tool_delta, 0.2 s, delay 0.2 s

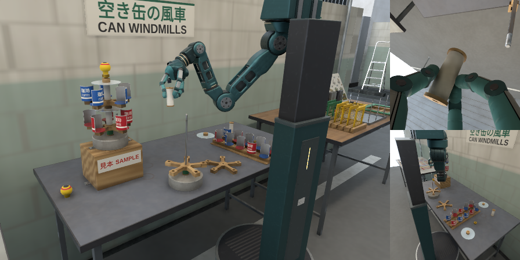R -79 232 1134, -7 71 -70, 100 0 -9, 16, tips 0 -34 158, 7 4 151, -6 3 150. Base. Camera 643, 1 32 95, 100 -2 0

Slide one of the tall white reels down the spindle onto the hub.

R534557495503507496485t500507499i497498498m506497497 B500500500
